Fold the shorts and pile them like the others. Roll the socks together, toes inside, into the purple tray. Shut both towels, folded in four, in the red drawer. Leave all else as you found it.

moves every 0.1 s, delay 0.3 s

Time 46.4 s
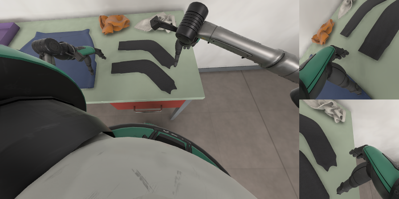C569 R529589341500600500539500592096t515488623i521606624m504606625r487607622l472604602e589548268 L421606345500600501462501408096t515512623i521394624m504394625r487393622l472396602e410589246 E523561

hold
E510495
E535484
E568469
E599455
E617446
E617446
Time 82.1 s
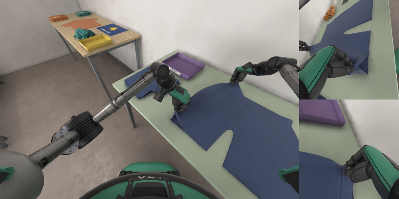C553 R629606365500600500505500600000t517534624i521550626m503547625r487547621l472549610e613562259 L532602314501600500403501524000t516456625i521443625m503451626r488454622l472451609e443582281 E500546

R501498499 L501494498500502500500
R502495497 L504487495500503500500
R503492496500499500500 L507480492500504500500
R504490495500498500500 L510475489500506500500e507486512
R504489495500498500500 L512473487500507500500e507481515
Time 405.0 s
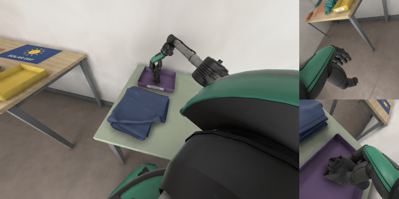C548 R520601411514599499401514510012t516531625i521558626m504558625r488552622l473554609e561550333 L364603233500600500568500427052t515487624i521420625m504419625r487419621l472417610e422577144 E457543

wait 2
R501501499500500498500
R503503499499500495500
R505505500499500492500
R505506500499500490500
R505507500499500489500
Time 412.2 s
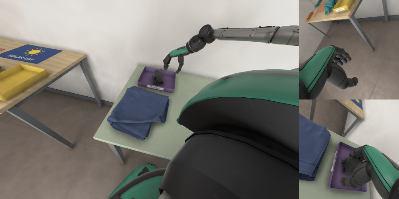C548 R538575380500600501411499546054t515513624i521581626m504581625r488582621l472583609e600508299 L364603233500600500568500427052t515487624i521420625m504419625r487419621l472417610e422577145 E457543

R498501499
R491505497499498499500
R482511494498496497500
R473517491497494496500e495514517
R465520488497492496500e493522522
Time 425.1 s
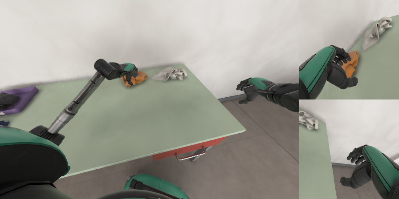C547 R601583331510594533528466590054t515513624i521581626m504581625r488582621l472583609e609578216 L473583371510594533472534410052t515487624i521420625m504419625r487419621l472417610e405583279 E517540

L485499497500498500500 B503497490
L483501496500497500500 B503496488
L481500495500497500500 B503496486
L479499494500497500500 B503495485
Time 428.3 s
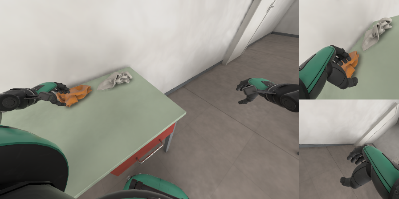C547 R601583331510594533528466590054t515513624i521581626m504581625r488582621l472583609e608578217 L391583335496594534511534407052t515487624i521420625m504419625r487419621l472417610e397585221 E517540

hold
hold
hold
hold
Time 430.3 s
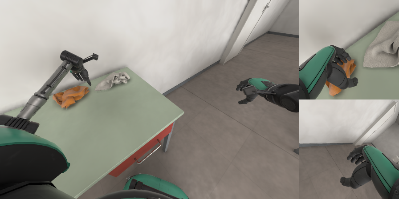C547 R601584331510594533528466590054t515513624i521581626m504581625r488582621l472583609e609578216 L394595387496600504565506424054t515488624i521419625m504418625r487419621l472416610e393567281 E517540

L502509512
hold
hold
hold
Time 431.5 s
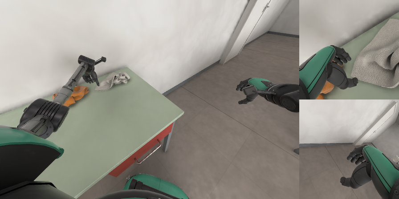C547 R601584331510594533528466590054t515513624i521581626m504581625r488582621l472583609e609578216 L395610400500600500573500432054t515488624i521419625m504418625r487419621l472416610e410568297 E517540

L500515502
L500510501
L500506500
hold
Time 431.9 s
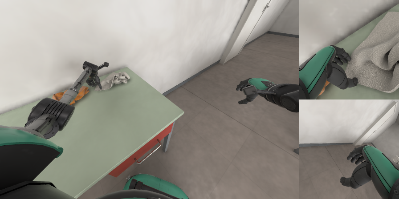C547 R601584331510594533528466590054t515513624i521581626m504581625r488582621l472583609e609578216 L395619402500600499573500432054t515488624i521419625m504418625r487419621l472416610e414568299 E517540

Li500499501m500500501
hold
Lt500496500i501502500m500502500r500503500l500501500
Lt500494500i501505500m500505500r500505500l500503500
Lm500505500r500505500l500503500
Li500505500m500505500r500505500l500503500
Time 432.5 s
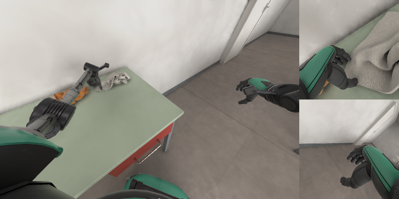C547 R601584331510594533528466590054t515513624i521581626m504581625r488582621l472583609e608579217 L395619403500600501573501432054t515488624i520420625m504419626r487419621l472416610e415569300 E517540

Lt501495500i500505500m500505500r500505500l500503500
Lm500505500r500505500l500503500
Lt501495500i500505500m500505500r500505500l500503500
Li500504500m500506500r500505500l500503500
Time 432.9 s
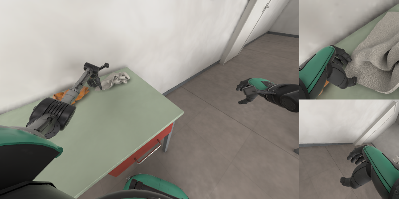C547 R601584331510594533528466590054t515513624i521581626m504581625r488582621l472583609e608579217 L395619403500600501573501432046t514485624i521424625m504424625r487425621l472420610e415569300 E517540

Lt500495500i500504500m500506500r500505500l500503500
Li500504500m500506499r500505500l500503500
Lt500495500i500504500m500506499r500505500l500503500
Lt500495500i500504500m500506500r500505500l500504500
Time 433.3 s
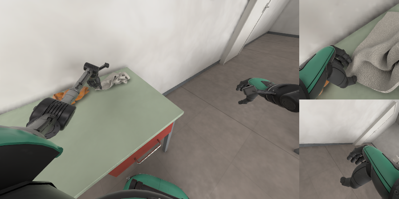C547 R601584331510594533528466590054t515513624i521581626m504581625r488582621l472583609e608579217 L395619403500600501573501432037t515482624i521428625m504431626r487432621l472424610e415569300 E517540

Lt501495500i500504500r500505500l500504500
Lt501494500i500504500m500505500r500505500l500504500
Lt501494500i500504500m500506500r500505500l500505500
Lt500494500i500504500m500506500r500505500l500505500
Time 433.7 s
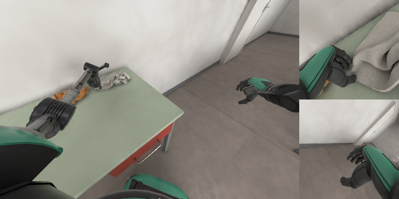C547 R601584331510594533528466590054t515513624i521581626m504581625r488582621l472583609e608578217 L395619403500600501573500432028t514478624i521432625m504438625r487438622l472428610e415569300 E517540

Lt500494500i500504501m500506500r500505500l500506500
Lt500493500i500504501m500506500r500505500l500506500
Lt500493500i500505500m500506500r500505500l500506500
Lt500493499i500507499m500506499r500506500l500506500
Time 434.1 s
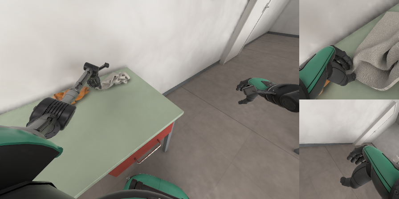C547 R601584331510594533528466590054t515513624i521581626m504581625r488582621l472583609e608578217 L395619403500600500573500432018t515474625i521437625m504444626r487444622l472434610e415569300 E517540

Lt501492499i500507499m500506499l500506499
Lt501492499i500506500m500504499l500507499
Lt501498500i500505500l501506500
Li500506499l501505500
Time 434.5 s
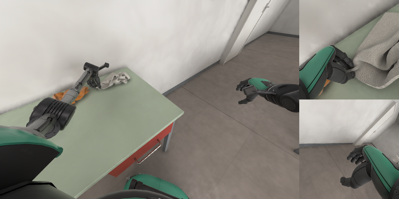C547 R601584331510594533528466590054t515513624i521581626m504581625r488582621l472583609e608578217 L395619403500600501573500432008t514469625i521442626m504449626r487450622l472441610e415569300 E517540

Li500507498l500504500
Lt501487497m501505498l500502500
Lt503471489i499512494m501509495
Lt506457478i498520489m502513492
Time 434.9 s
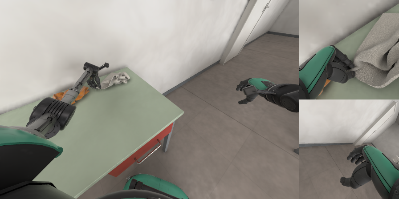C547 R601583331510594533528466590054t515513624i521581626m504581625r488582621l472583609e608578217 L395619403500600501573500432004t515468625i521448626m503450627r487453622l473449609e415569300 E517540

Lt507454474i497523488m502515491
Lt506456475
hold
Lt507456475i498524488
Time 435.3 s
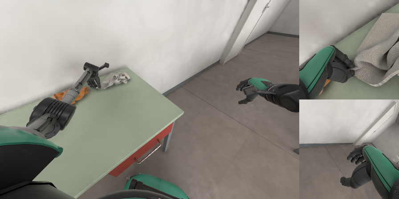C547 R601584331510594533528466590054t515513624i521581626m504581625r488582621l472583609e608579217 L395619403500600500573500432000t515464624i521449625m502451626r487453622l472451609e415569300 E517540

hold
hold
Li498524487
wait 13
L500501497
L502495495
L504487492
L507481489
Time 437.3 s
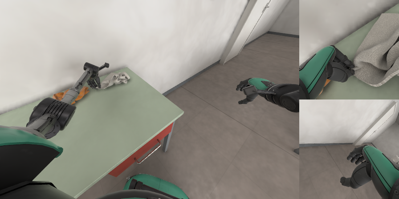C547 R601584331510594533528466590054t515513624i521581626m504581625r488582621l472583609e608578217 L395619403500600501573500432000t515463624i521449626m503451627r487453622l472451609e415569300 E517540

L509482485500501500500
L509487482500502500500
L508492479499504500500
L508494477499505499500
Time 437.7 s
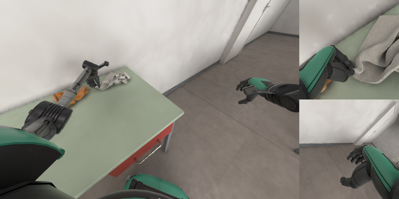C547 R601583331510594533528466590054t515513624i521581626m504581625r488582621l472583609e609578216 L397615399500600500573500432000t515463624i521449626m503450627r487453622l472451609e411570296 E517540

L508495474499506499500
L508495471499506500500
L507496470500505500500e476498474
L505497470500505499500e476496474
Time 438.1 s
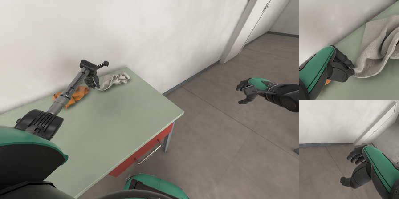C547 R601583331510594533528466590054t515513624i521581626m504581625r488582621l472583609e609578216 L401610391500600500570501429000t515463624i521449626m503450627r487453622l472451609e404573289 E517540

L504498470499506499500
L504499471499506499500
L503499472499507500500
L502500473499507500500
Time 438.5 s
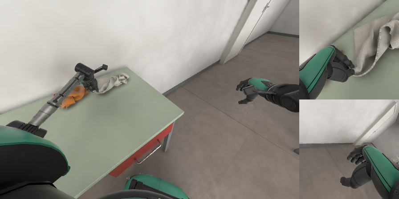C547 R601583331510594533528466590054t515513624i521581626m504581625r488582621l472583609e608578216 L404609379500600501564501423000t515463624i521449626m503450627r487453622l472451609e395573278 E517540

L501500473499507500500
L501500473499508499500
L500500472499508499500
L499500472499508500500
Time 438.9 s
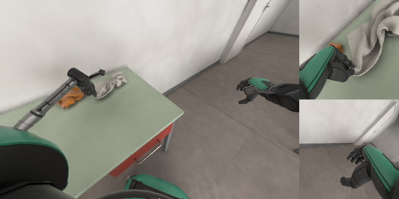C547 R601583331510594533528466590054t515513624i521581626m504581625r488582621l472583609e609578216 L405608367500600500557501418000t515463624i521449626m503450627r487453622l472451609e387571267 E517540

L498500472500508500500
L497500472500507500500
L496500471499507500500
L496500472499508500500
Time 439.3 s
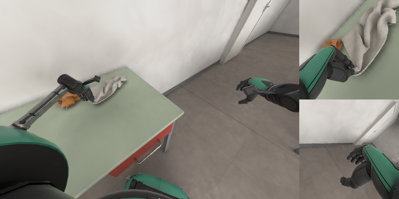C547 R601583331510594533528466590054t515513624i521581626m504581625r488582621l472583609e609578216 L405608356500600500547500412000t515463624i521449626m503451627r487453622l472451609e384571255 E517540

L495500474500507500500
L495500477500506500500e503500473
L495499483499504500500
L496499488499503500500
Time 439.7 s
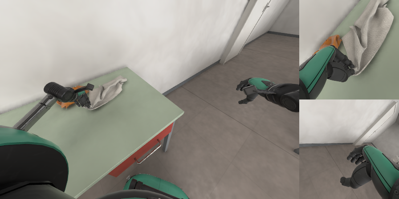C547 R601583331510594533528466590054t515513624i521581626m504581625r488582621l472583609e609578216 L404608345500600500539500408000t516463624i521449626m503451627r487453622l472451609e384574241 E517540

L498500494
hold
L500500500
hold
